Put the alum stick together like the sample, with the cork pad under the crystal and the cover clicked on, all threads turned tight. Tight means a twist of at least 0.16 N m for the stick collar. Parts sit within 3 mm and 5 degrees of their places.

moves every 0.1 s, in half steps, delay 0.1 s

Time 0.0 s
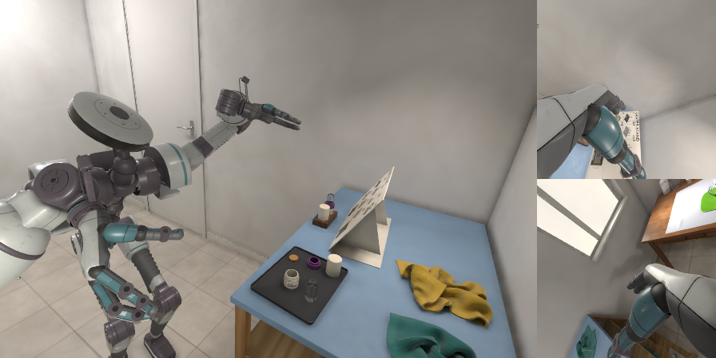C521 R457581354594534509493543410119t521486652i530630654m506630655e327617330 L526540519589517457464467413119t521514652i530370654m506370654e464560622

hold
R500496500 L500496500
R500486500e502492501 L499488502e492484502
R498474500e503482503 L499474502e487466505
R499462502e500470506 L497462503e483450506
R499454502e500460506 L496454501e484442504
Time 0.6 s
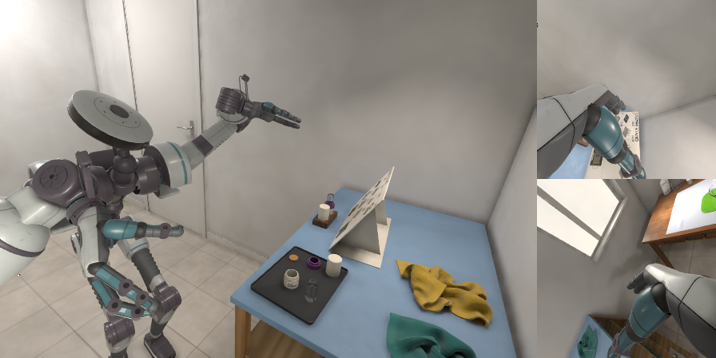C521 R457578354594534509493543410119t521486652i530630654m506630655e328615330 L526537520589517457464467413119t521514652i530370654m506370654e463556623

R498444500e503454505 L498446500e483436504
R500444498e503454505 L500444500500500500500e482436502
R500448500e501456504 L500448500e484440504
R500454500500500498500e499456504 L500454500e488446503
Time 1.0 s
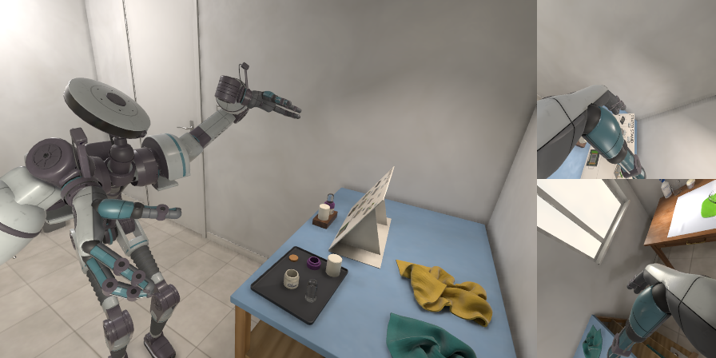C521 R457567354594534509493543410119t521486652i530630654m506630655e328606331 L526527520589517457464467413119t521514652i530370654m506370654e459544624

R500458500e497460505 L500458500e490452502
R500460500e499462504 L500460500e492456502
R500460500e501462504 L500460500e492456502
R500460500e501460504 L500460500e491454504
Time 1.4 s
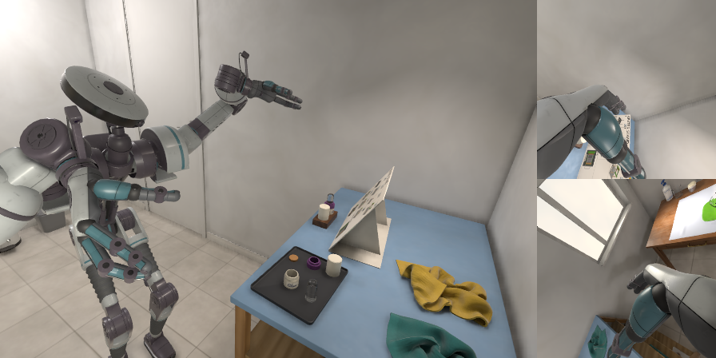C521 R457558354594533509493543410119t521486652i530630654m506630655e328598332 L526518520589516457464467413119t521514652i530370654m506370654e457533624

R500460500e499460504 L500460500e491454504
R500460500e499460504 L498460500e493454504
R500458500e499458504 L500458500e492452502
R500458500e499458504 L500458500500500498500e490452502
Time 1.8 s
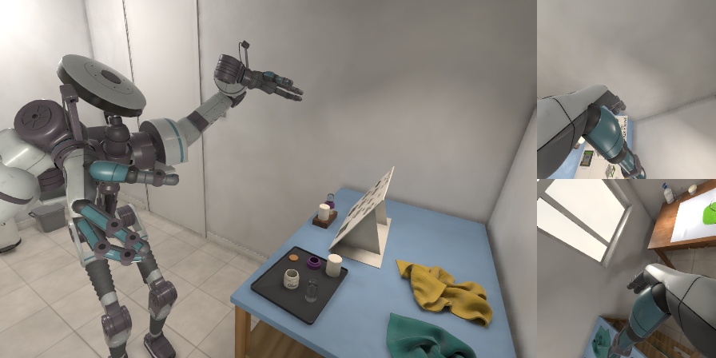C521 R457550354594533509493543410119t521486652i530630654m506630655e328590333 L526510520589516457464467413119t521514652i530370654m506370654e456524624

R500460500e497458505 L500462500e490452502
R500460500e495458505 L498462500e493452504
R500454500e495452505 L498454500e490446502
R500456500e495452505 L500454500e490444502
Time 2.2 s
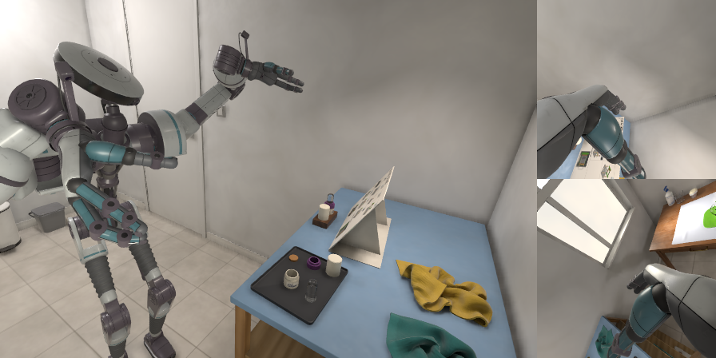C521 R457542354594533509493543410119t521486652i530630654m506630655e327582334 L526502520589516457464467413119t521514652i530370654m506370654e454514625

R500458500e495454505 L500456500e490444502
R500462500e494456508 L502460500e492444502
R500466500e490458509 L501464498500500502500e492442502
R502478500e488464509 L503476497e494448501
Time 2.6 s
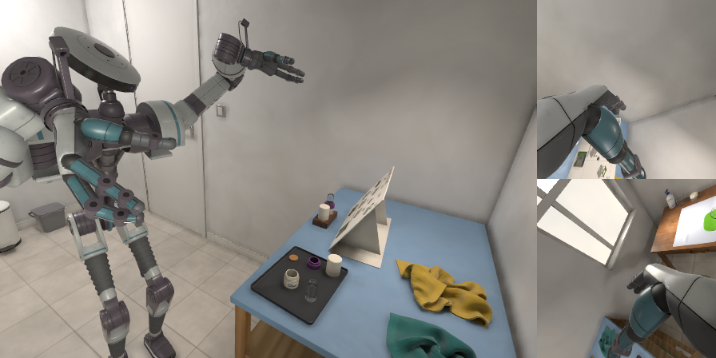C521 R457533354594533509493543410119t521486652i530630654m506630655e326573335 L526493520589515457463467413119t521514652i530370654m506370654e452503625

R501494498500500502500e491482506 L503490497e496466501
R501502498 L503500497
hold
hold
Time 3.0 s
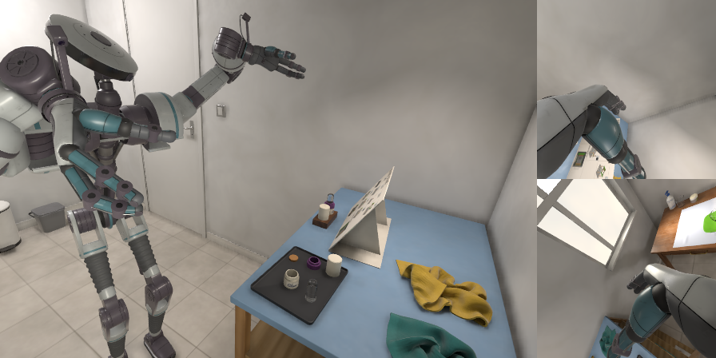C521 R457531354594534509493543410119t521486652i530630654m506630655e324568336 L526490519589516457464467413119t521514652i530370654m506370654e451495625

hold
hold
hold
Li499500500m500508500
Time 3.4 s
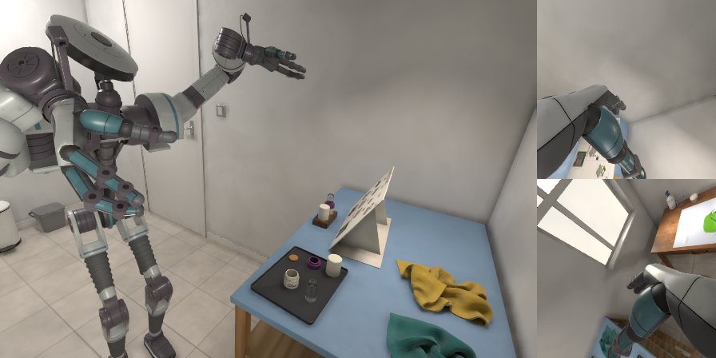C521 R457531354594534509493543410119t521486652i530630654m506630655e324569336 L526490519589516457464467413119t521514652i530370654m506370654e451496625

R500500500 Li496500500m500539493
Li493500499m501566467
Li493500499m502559446
R500498500 Lm505531455
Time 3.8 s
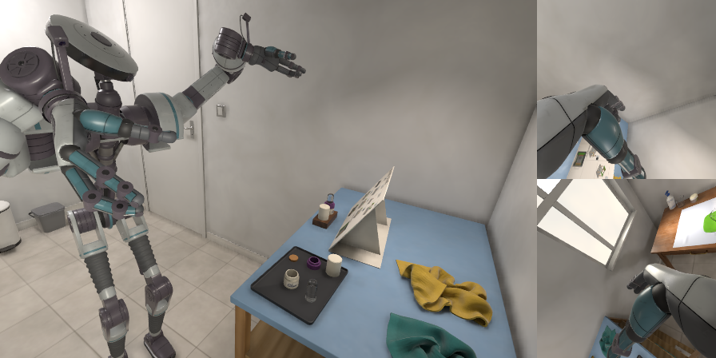C521 R457531354594534509493543410119t521486652i530630654m506630655e324569336 L526490519589516457464467413101t521514652i526371653m503414643e451496625

Lm502509477
Lm500503491
Lm500501494
hold
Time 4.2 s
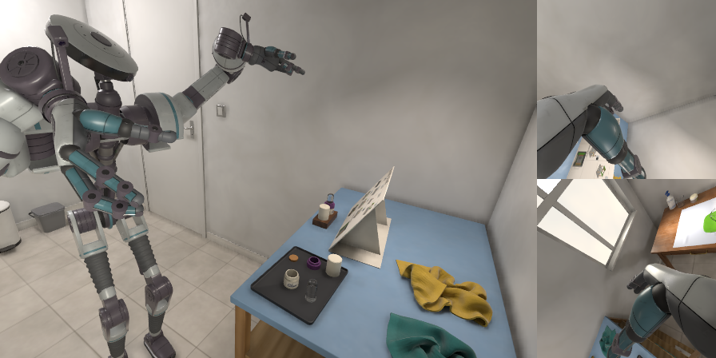C521 R457531354594534509493543410119t521486652i530630654m506630655e324569336 L526490519589516457464467413085t522514652i521371653m509446597e451496625

L502504500499502502500t500498501i500509502
L511520493494506508500t500495501i500512502
L523542484485512516500t500492501i500513501
L536570472475520525500t500490501i500511500
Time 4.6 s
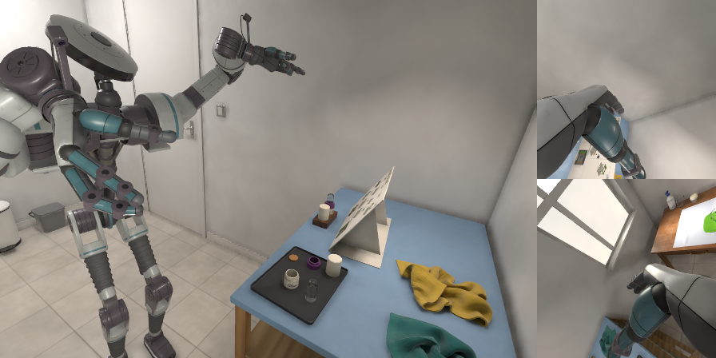C521 R457531354594534509493543410119t521486652i530630654m506630655e324569336 L527491519588518455463465414079t522512652i521379654m509446593e452497625

L545592458466524535500t500488501i500510500
L550608444457524542500i500510498
L548616435450518547500i501510492
L543616425443510553500t500498498i502510487e566604477
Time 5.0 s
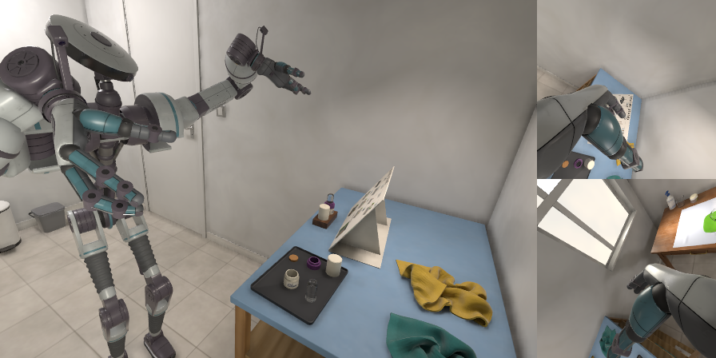C521 R457531354594534509493543410119t521486652i530630654m506630655e324569336 L534508510575524439462439430057t522497655i522394654m509446593e466518626

L536610421438502559500t499495499i502509484e544570479
L528600423435494563500t500492500i501504492
L521594427434488566500t500492498i501504495
L520582433432484568500t501490492i501503498
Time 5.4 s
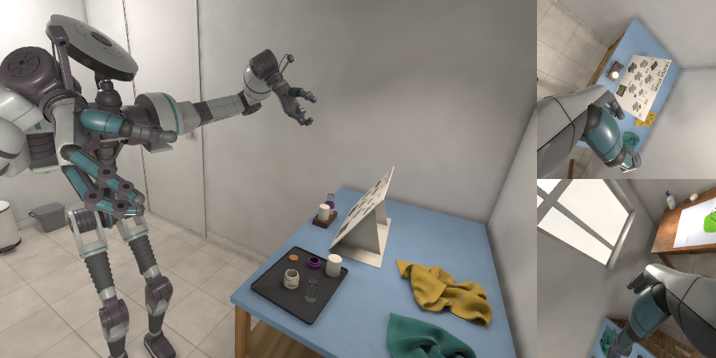C521 R457531354594534509493543410119t521486652i530630654m506630655e324569336 L541531494564523427492407464046t521492653i524407637m509446593e477536621

L518576438434482568500t502489484
L514570441435478570500t502489482
L513568443437478569500t500492494i500503499m500500499
L513566445439476569500t500492503i502511497m500500497
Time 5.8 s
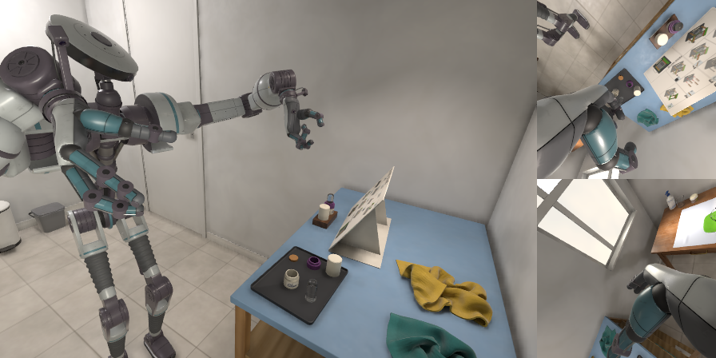C521 R457531354594534509493543410119t521486652i530630654m506630655e324568336 L544547480564520426539408509029t524477638i525409635m509446593e479539620

L514564447439474569500t501501497i500499500m500499500
L512562450439472569500t501502497i500499500m500500501
L511562452441470568500t500502495i499494501
L510562456443468570500
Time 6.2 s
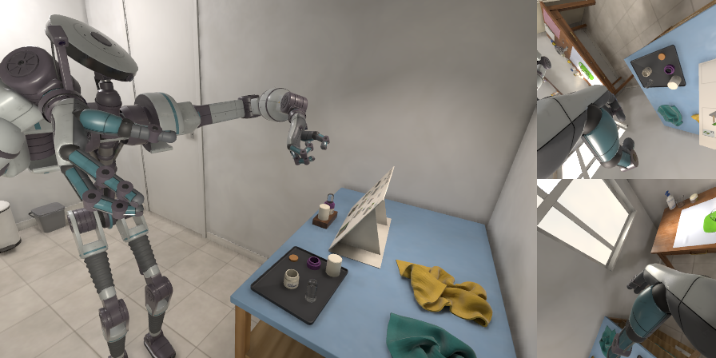C521 R457531354594534509493543410119t521486652i530630654m506630655e324568336 L546560469568522430569449551025t524474635i525412634m509446593e479541620

L510560458445464569500
L511560460447460569500
L510556465452460563500
L506540476468472545500
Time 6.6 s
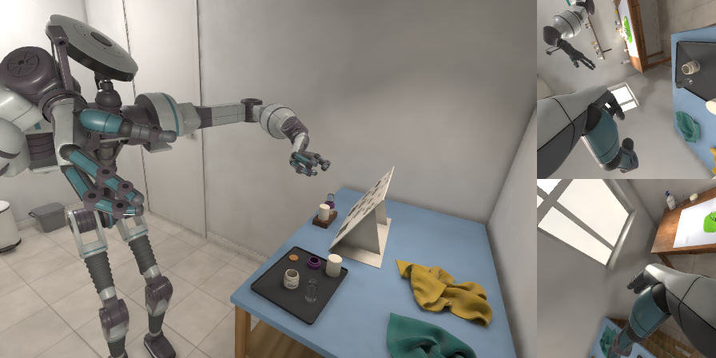C521 R457531354594534509493543410119t521486652i530630654m506630655e324568336 L548572461572531437564507577026t524474633i525410635m509446593e482546617

L503520487482484525500
L498506492489490513500
L499508494492490510500
L501510496494490510500
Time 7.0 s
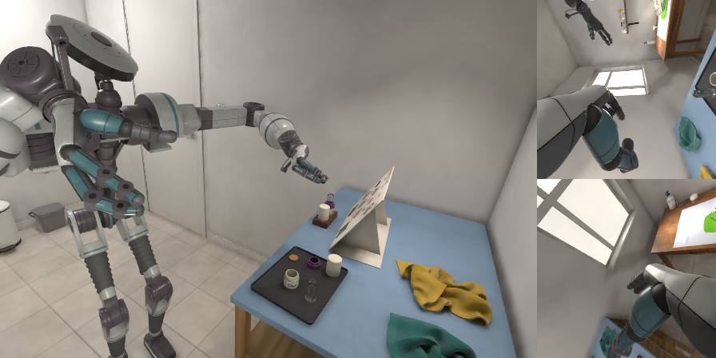C521 R457531354594534509493543410119t521486652i530630654m506630655e324568336 L549578457572538442547534581026t524474633i525410635m509446593e484550616

L503510495495490512500
L502510493495492514500
L500510494495492514500
L500510494493490512500
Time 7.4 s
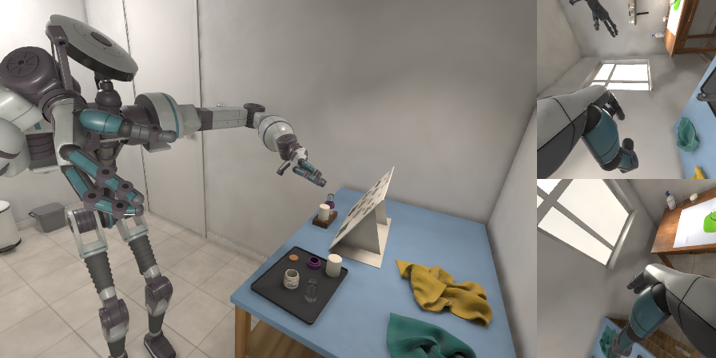C521 R457531354594534509493543410119t521486652i530630654m506630655e324568336 L549580456572542445539541582026t524474633i525410635m509446593e485551615

L500510494493490512500
L500512494491490515500
L504524491483476531500
L503546487474458554500e515556478
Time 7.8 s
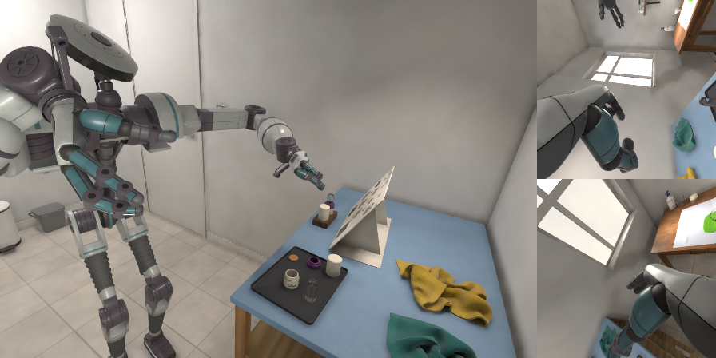C521 R457531354594534509493543410119t521486652i530630654m506630655e324568336 L549583455572546448529548582026t524474633i525410635m509446593e485554614

L501558487471444567500e519572470
L498564492474440570500e521576462
L496560499478436569500e525574452
L491564504482434570500
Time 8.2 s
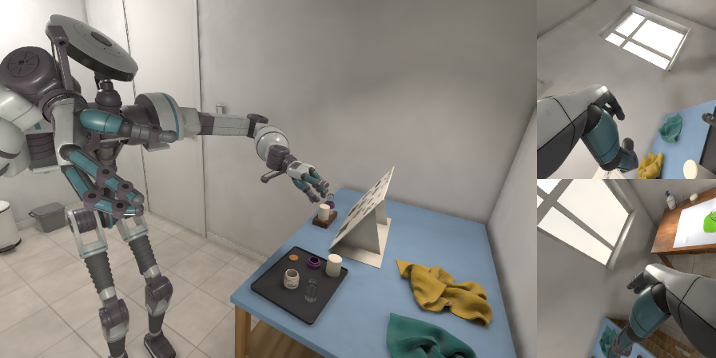C521 R457531354594534509493543410119t521486652i530630654m506630655e324568336 L550593454564567461479564574026t524474633i525410635m509446593e489566608

L486564510488432569500
L481564513492430566500
L478564518497426563500
L475566523502424559500e528578404
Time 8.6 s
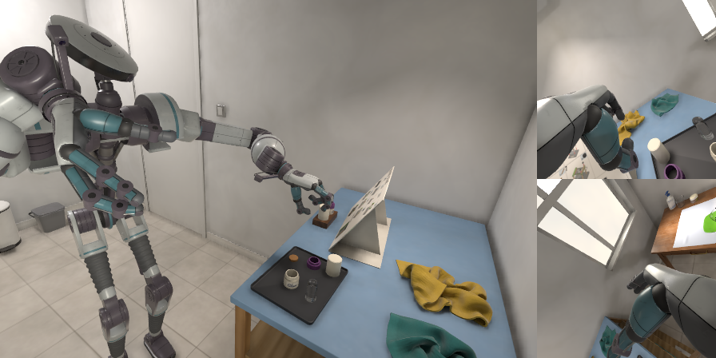C521 R457531354594534509493543410119t521486652i530630654m506630655e325569336 L546607456540589477423546545026t524474633i525410635m509446593e494581597

L472564528508420556500e527572394
L468564531513420550500e523568393
L471572524515436537500
L479576515514456523500
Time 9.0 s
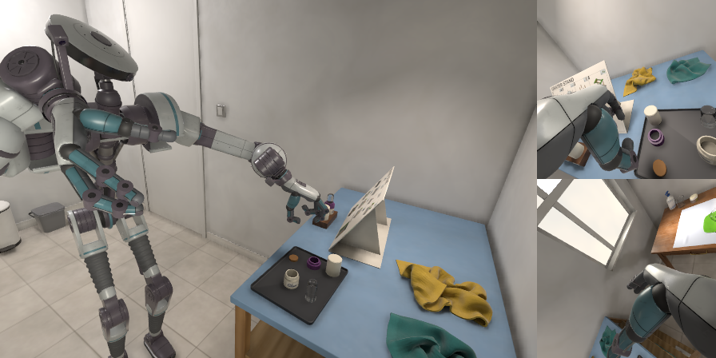C521 R457531354594534509493543410119t521486652i530630654m506630655e324568336 L540621462510599492400510498026t524474633i525410635m509446593e498595579

L490570509509478510500e498522476
L495556503e499506496
L500530502502498500500e500498502
hold
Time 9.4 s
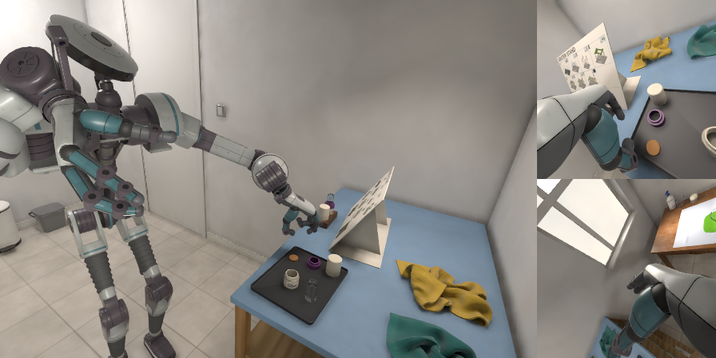C521 R457531354594534509493543410119t521486652i530630654m506630655e325568336 L536634465500600499402500478026t524474633i525410635m509446593e498601572

hold
hold
hold
L490512484
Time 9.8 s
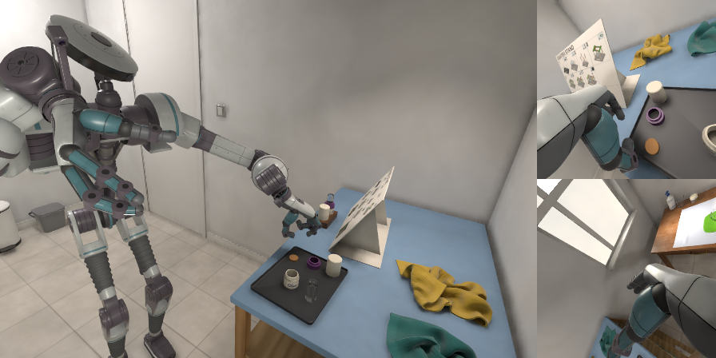C521 R457531354594534509493543410119t521486652i530630654m506630655e325569336 L536636465500600500402500478026t524474633i525410635m509446593e498602572

L478526470
L472552462
L477566467
L487570481
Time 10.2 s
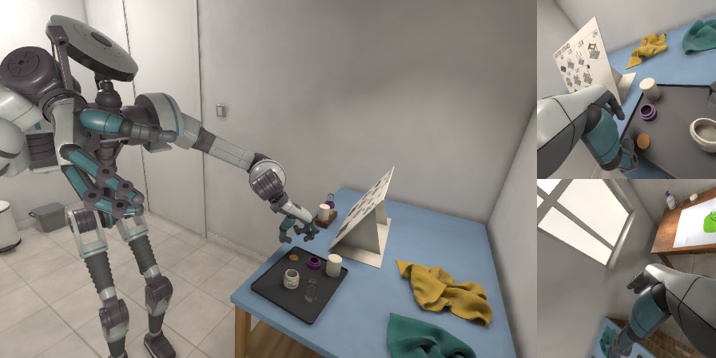C521 R457531354594534509493543410119t521486652i530630654m506630655e325569336 L533640460500600500402500478026t524474633i525410635m509446593e497606568

L496556493e489516499
L500546502e493508506
L500536500e495506503
L498522500
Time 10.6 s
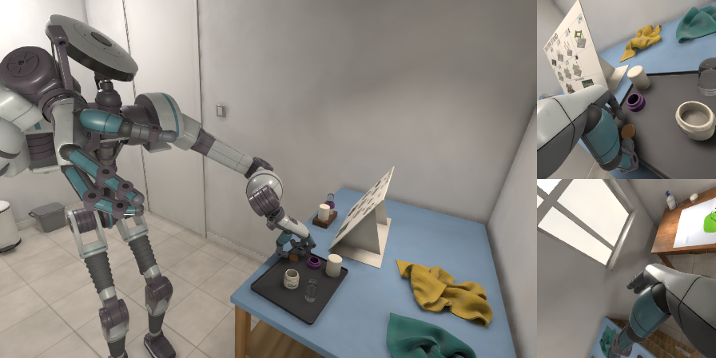C521 R457531354594534509493543410119t521486652i530630654m506630655e324568336 L531652458500600500402500478026t524474633i525410635m509446593e495610567

hold
hold
hold
hold
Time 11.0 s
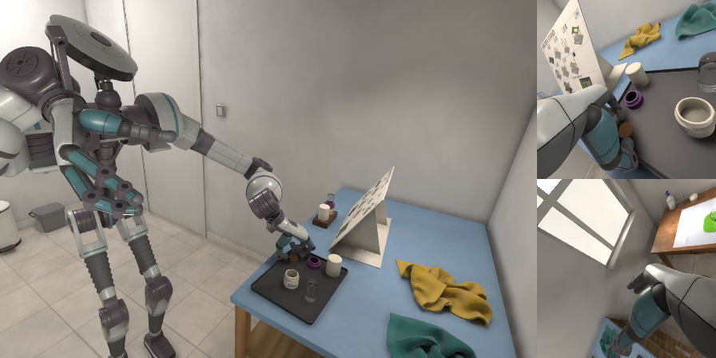C521 R457531354594534509493543410119t521486652i530630654m506630655e324569336 L531654458499600499402499478025t524473633i525410635m509446593e495611567

L500488500
L500466500t501501501
L500438500
L500424500
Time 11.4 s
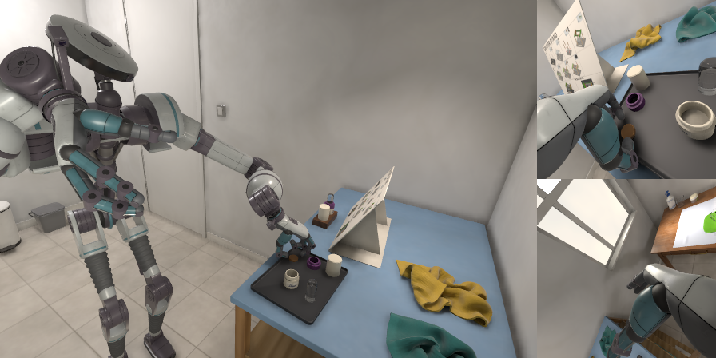C521 R457531354594534509493543410119t521486652i530630654m506630655e324569336 L531650458500600500402500478026t524474633i525410635m509446593e495610567

L500430500
L500450500e513480493
L500474500
hold
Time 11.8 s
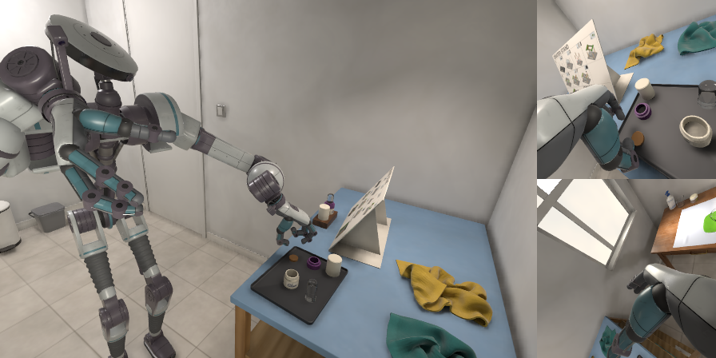C521 R457531354594534509493543410119t521486652i530630654m506630655e324568336 L531638458500600500402500478026t525474634i525410635m509446593e497607565

hold
hold
hold
L500516500
L500536500
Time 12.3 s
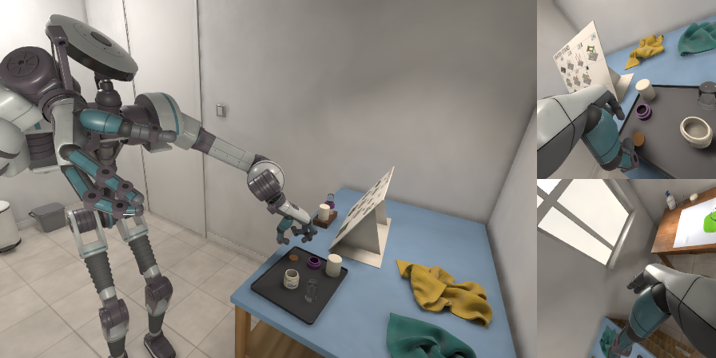C521 R457531354594534509493543410119t521486652i530630654m506630655e324568336 L531638458500600500402500478026t525474634i525410635m509446593e498606565

L498554500
L500560500
L500554500
L500544500
